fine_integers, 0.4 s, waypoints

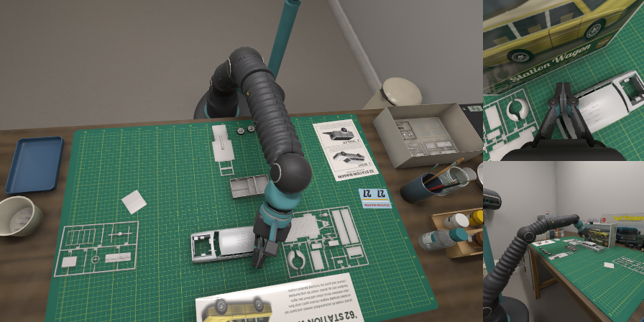R 616 516 50, 57 22 -79, 36 -93 0, 0. Camera 738 467 674, -43 -19 -88, -58 80 12
61575,51637,4964,-28144,-5331,-9680,0

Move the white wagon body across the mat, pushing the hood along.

58229,48151,5595,-28143,-5330,-9667,16
